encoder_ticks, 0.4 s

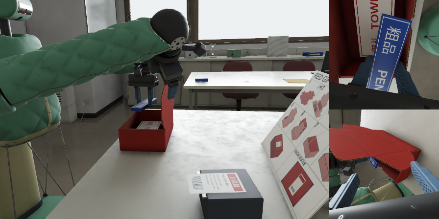R joints 90 39 -74 84 -46 87 6, 817 -97 1018, -35 67 -66, 55 -42 -72, 94. L joints 86 43 -76 121 93 -101 -10, 637 113 885, -1 0 -100, -100 -3 1, 40. Torso joints 469. Base. Camera 1106 -776 1142, -38 88 -28, 92 39 -3
3074,2488,1203,3008,1525,3042,2115,94,3027,2535,1186,3425,3109,894,1932,40,469,0,0,2048

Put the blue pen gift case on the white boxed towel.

3074,2489,1203,3011,1524,3041,2116,94,3034,2457,1168,3356,3086,905,2081,28,469,0,0,2048
